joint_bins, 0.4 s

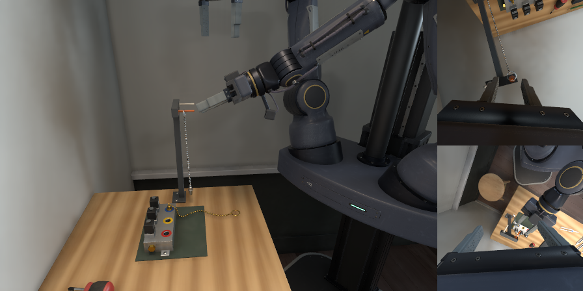R joints 28 -8 30 79 -17 107 -3, 317 -314 1259, 0 0 -100, 0 100 0, 110. L joints -84 47 -27 102 68 -20 -68, 408 -265 1089, 76 -51 -41, 65 69 34, 44. Torso joints 517. Camera 785 255 1277, -58 -70 -41, -77 63 0

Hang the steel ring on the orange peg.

128 128 128 128 128 128 128 255 110 109 125 151 140 119 120 102 128
